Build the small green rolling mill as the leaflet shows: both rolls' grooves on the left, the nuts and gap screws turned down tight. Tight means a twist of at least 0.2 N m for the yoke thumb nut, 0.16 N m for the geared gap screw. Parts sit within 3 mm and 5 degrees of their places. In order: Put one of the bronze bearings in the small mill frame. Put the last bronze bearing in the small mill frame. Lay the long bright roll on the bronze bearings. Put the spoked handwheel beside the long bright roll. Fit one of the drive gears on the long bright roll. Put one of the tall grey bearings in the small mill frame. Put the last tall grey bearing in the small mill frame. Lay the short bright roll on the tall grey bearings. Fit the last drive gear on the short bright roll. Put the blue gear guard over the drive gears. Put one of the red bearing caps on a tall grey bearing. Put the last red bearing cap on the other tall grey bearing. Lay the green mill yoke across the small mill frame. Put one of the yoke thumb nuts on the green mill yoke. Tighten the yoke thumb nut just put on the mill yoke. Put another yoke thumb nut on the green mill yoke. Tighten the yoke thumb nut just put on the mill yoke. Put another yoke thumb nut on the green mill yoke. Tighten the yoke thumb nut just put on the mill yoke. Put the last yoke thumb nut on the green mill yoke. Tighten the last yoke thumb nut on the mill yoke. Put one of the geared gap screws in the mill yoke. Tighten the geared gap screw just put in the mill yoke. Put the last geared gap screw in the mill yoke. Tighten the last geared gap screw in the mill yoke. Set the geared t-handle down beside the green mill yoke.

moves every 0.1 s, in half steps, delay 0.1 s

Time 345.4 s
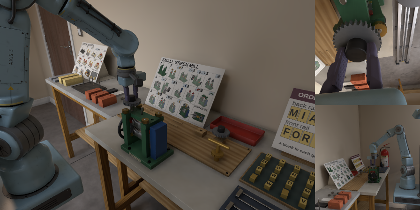C526 R472582426499600501421500439029e416489382

R496498511500596500500
R497498512501594502500
R500498513500596503500
R502498512500598503500
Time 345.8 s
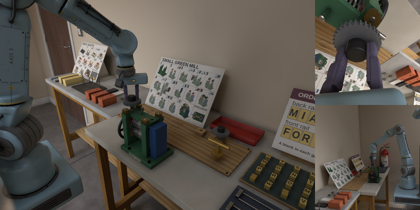C526 R471582429499600501400499508029e416489384

R503498510498596501500
R506498511500596503500
R508498509500598503500
R509498508500600503500
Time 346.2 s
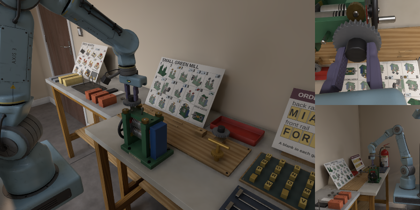C526 R473582431499600501432499573029e417490386

R509498505500600503500
R511498504501600502500
R510498502500602500500
R510498500500602503500
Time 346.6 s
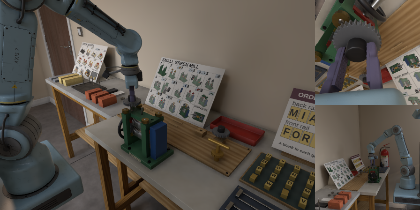C526 R475582432499600501502499600029e418490388

R509498498500602503500
R509498495498602501500
R508498494498604501500
R507498492500606503500
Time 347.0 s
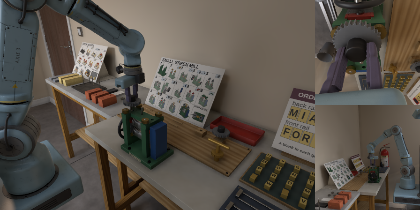C526 R478582430499600501572500569029e419490390

R504498492500608503500e502500499
R502498490500606503500
R500498490500606503500
R498498491500604503500
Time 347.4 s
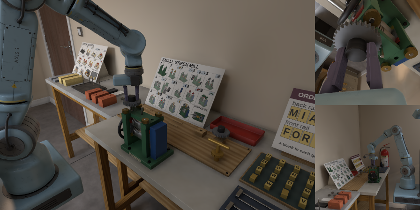C526 R478582428499600500600501495029e418490390

R495498491500604503500
R494498492501604502500
R492500493501600502510
R496500495501572502509
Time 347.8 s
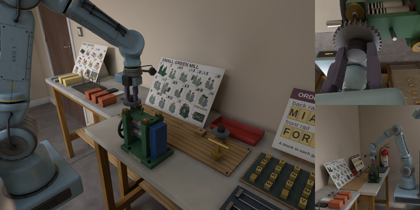C526 R477582425499600500567501426031e415490391

R501498494
R504498499500476500500
R509500505502428499500
R510502512502404499500
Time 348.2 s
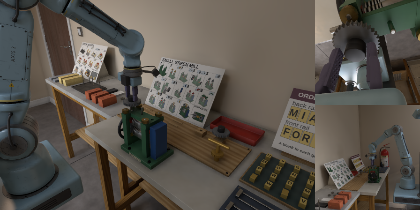C526 R478582426499600501576501435038e416490391

R508500514500396500500
R505500516499396498500
R501500517502394499500
R497500515502392499500e511502491
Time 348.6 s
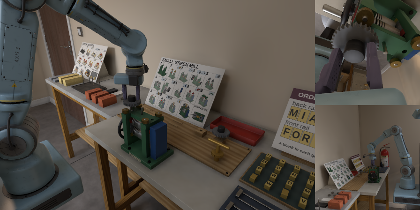C526 R479582429499600501600501509038e419490391

R494500515500394497500
R493500513499396498500
R488500514500394500500
R488500510500396500500
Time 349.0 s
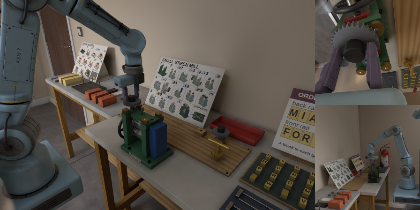C526 R478582432499600501562500578038e420491390

R485500507502394499500
R483498504502394499500
R483500501499398498500
R483500498499398498500
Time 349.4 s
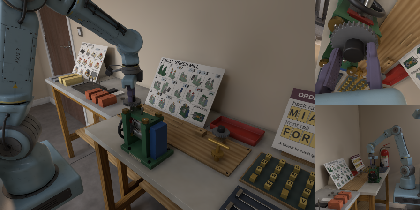C526 R474582433499600500487499599038e418490388

R486500496502400499500
R488500492502402499500
R488500489500404500500e493498485
R490500488500404500500e495498484
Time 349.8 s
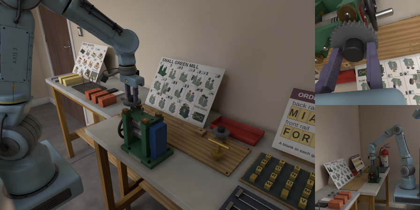C526 R471582431499600501423499563038e417490386

R493500485502404499500
R494500487500406497500
R497500487499408498500
R502500486500406500500
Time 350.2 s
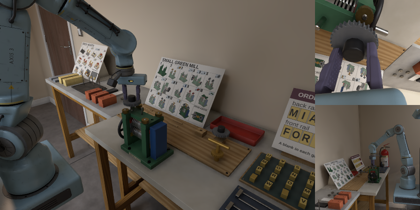C526 R470582428499600500400499496038e415489384

R505500483502404499500
R506500485502406499500
R508500488500406500500
R512500490500404500500e514502486
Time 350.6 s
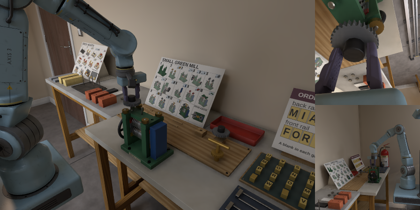C526 R471582425499600500428499431038e416489382

R514500492502400499500e517504483
R515500493502400499500e519504485
R514500499500398500500e523506484
R515500503500400500486
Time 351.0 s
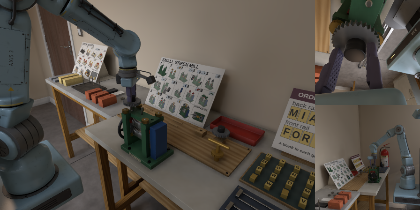C526 R474581424499600501486501401038e418490379

R509502505500436500500
R504500505500478500500
R500500503
hold
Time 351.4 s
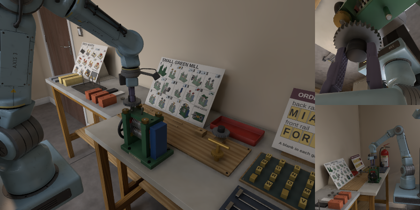C526 R476582425499600500526501403029e422491377

hold
R494500502500544500490
R488500502500588500500
R485500504500602500500
R487500506500604500500
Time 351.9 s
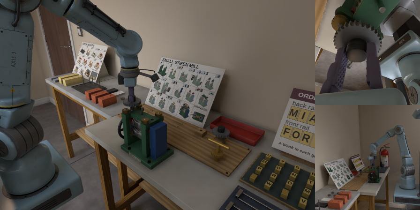C526 R474582425499600501484500401029e419490380

R488500510498602501500
R489500512498602501500
R492500512500600500500
R493500513501598502500
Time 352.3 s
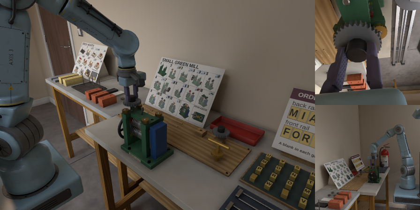C526 R472582426499600500420500440029e416489383

R496500514501600502500
R497500515500600503500
R500500516500598503500
R503500516500598503500
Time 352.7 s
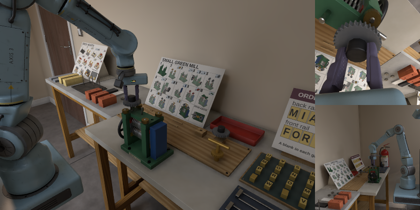C526 R471582428499600501401499510029e416489385

R504500515501600502500
R507500512501598502500
R509500511501598502500
R510498510501600502500
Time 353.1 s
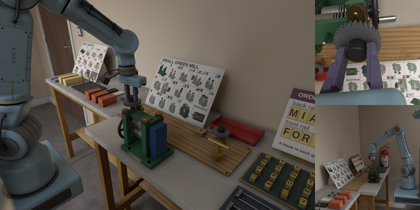C526 R472582431499600500434499575029e417490387

R511498507501600502500
R512498506501602502500
R512500503501604502500e510504502
R513500500501604502500e510502502
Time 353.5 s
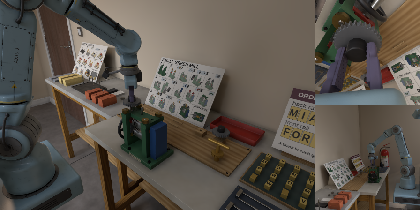C526 R475582432500600500505500600029e418490389

R512500496501602502500e504502505
R511500494501604502500e502500506
R509500492501604502500e501500504
R505500491500604503500
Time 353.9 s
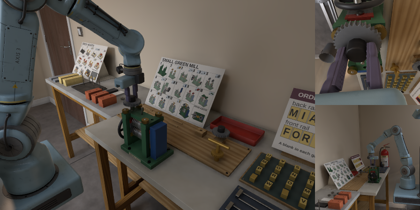C526 R478582431499600501575500567029e419490390

R504500489500604503500
R501500489500604503500
R498500488500604503500
R497500490500602503500
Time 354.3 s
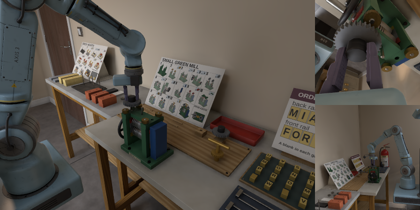C526 R478582428500600501600500493029e417490390

R494500489500602503500
R491500492500602503500
R489500493503598503510
R495498494503566503509
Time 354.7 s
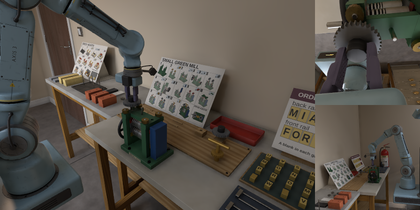C526 R477582425500600500566500425029e415489391

R501498494
R506500498500470500500
R509500505500424500500
R512500511500404500500
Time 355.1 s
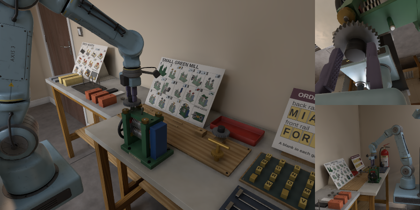C526 R478582425499600501565501424038e416490391

R510500515502396499500
R507500515500394497500
R503500516500394497500e513504494
R498500517500396500500
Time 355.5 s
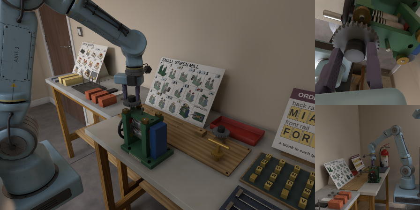C526 R479582428499600500600501493038e419490391

R497500515500396500500
R493500516502394499500
R490500513502396499500
R486500511499394498500
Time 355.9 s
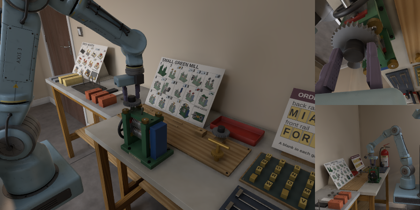C526 R478582431499600501574500567038e420491390

R485500510499394498500
R484500505502396499500
R483500501502396499500
R483500498499400498500
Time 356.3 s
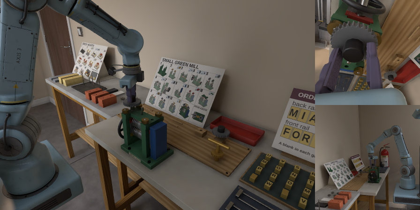C526 R475582433499600501503499600038e418490389

R485500494499400498500e496498485
R487500493502400499500
R488500489502402499500
R488500489500404500500
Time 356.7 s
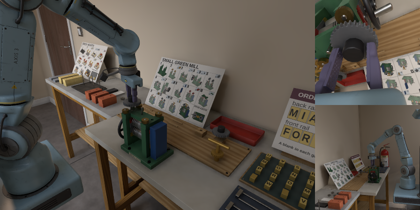C526 R472582432499600501433499574038e417490386

R493500488500404500500
R496500485502402499500
R497500484500404497500
R500500484499406498500
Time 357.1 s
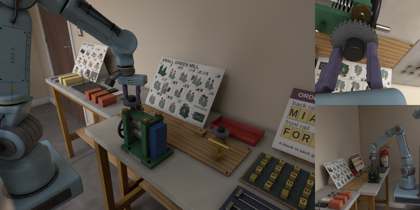C526 R470582429499600501400499509038e415489384

R503500485500402500500
R506500485502404499500
R508500488502404499500e509502485
R510500490500402500500
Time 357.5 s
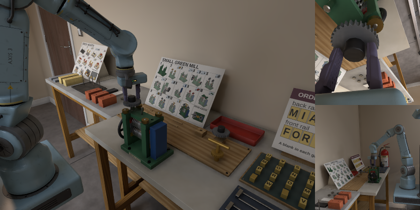C526 R471582426499600501420500440038e416489382

R515500490500400500500
R513500494502398499500
R516502500502398499500
R514500502500410500486
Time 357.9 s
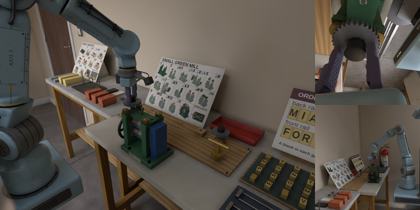C526 R474582424499600501484501401038e419490379

R508500504500448500500
R503500503
hold
hold
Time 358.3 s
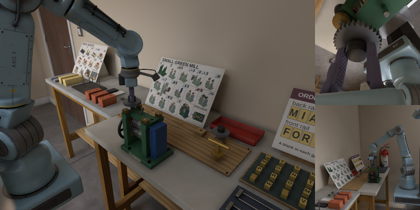C526 R475582425499600501517501401029e421490378

hold
R500500503500500500490
hold
hold
R494500502500546500500
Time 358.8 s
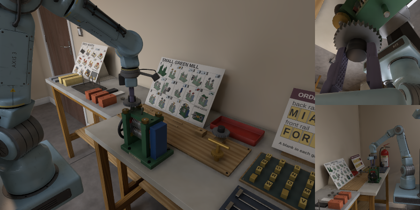C526 R475582425499600501517501401029e421491378

R487500503500590500500
R487500506498602501500
R488500507500602503500
R489500509500602500500
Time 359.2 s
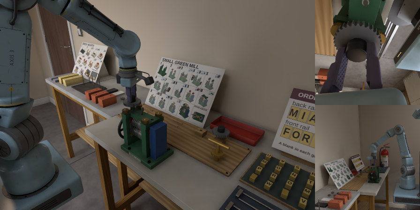C526 R473582425499600501448500415029e418490381

R492500512500600500500
R493500513500598500500
R494500515500598503500
R497498515500596503500
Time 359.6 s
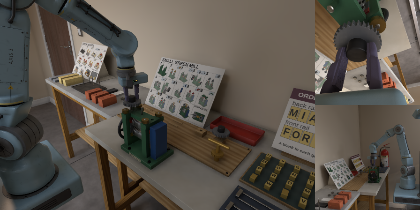C526 R471582427499600501404499473029e416489384

R500500516501596502500
R501500514500596500500
R504500515498596501500
R506498513501598502500
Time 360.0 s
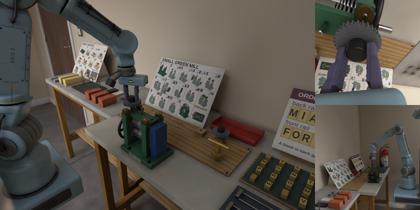C526 R472582430499600500410499544029e416489386

R507498512501598502500
R509498511501600502500e512502503
R512498508501602502500
R512498506501602502500
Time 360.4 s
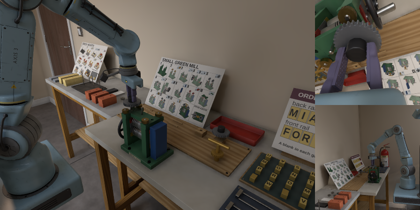C526 R474582432499600500465499594029e418490387

R512500503501602502500
R513500500501604502500
R512500498501604502500
R510500497501604502500
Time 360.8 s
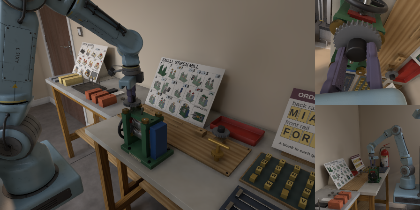C526 R476582431500600500542500591029e419490389

R511500494501604502500
R508500491500606503500
R505500491500606503500
R502500490500606503500
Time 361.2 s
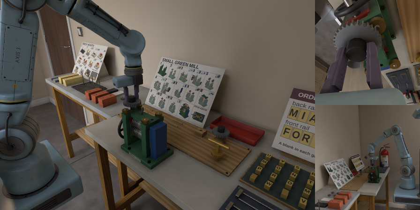C526 R478582429499600500595500533029e418490391

R501500489500606503500
R497500490500604503500
R495500491501602502500
R494500492501602502500
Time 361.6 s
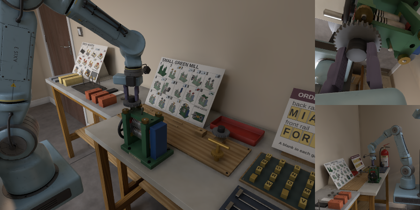C526 R478582427500600500589501455029e416490391

R491500492500602503500
R492500493500584503510
R498498494501544502509
R502498496501498502500
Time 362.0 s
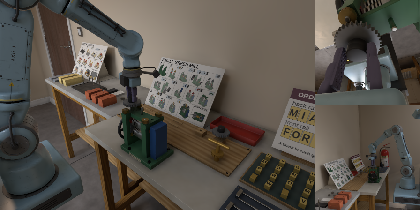C526 R477582425499600500550501413038e415489391

R507500502500446500500
R512502508502410499500e516504495
R510500512502398499500e518504493
R508500514500396500500
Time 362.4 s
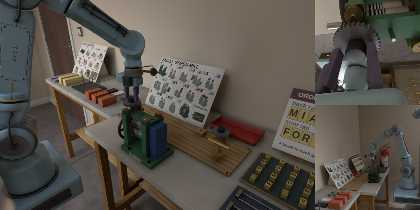C526 R479582426499600501589501454038e417490391

R504500517499394498500
R501500517502394499500
R497500515502394499500
R495500517499394498500
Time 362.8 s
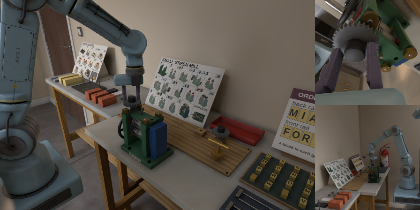C526 R479582430499600501595501532038e419491391

R491500515499394498500
R489500512502396499500
R486500508502396499500
R483500508500394500500
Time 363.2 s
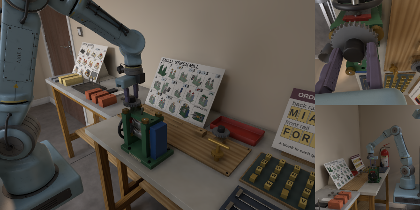C526 R477582433499600501542499591038e419490390

R483500504499396498500
R484500500500398497500e496498485
R485500497502400499500
R487500493500398500500
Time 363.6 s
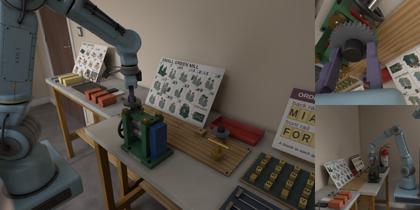C526 R473582433499600501465499594038e418490387

R485500491499400498500
R487500490500402500500
R490500488502402499500
R494500487502404499500
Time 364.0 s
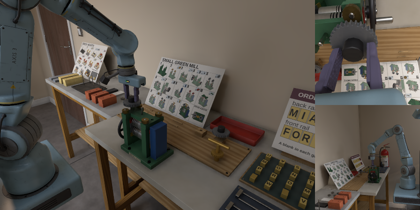C526 R471582431499600501410499544038e416489385

R496500485499404498500
R500500484499404498500
R502500483502404499500
R505500483502404499500
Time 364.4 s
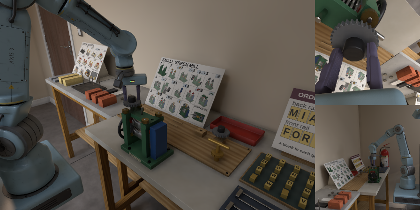C526 R470582427499600501404499473038e415489384

R507500487500404500500e509502485
R510500490500402500500
R512500490502402499500
R514500492502400499500
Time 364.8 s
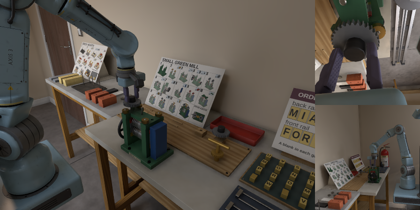C526 R472582425499600501448500415038e417489381

R515500496500400500500
R517500502500398500486
R511500504500428500500
R505502503500468500500
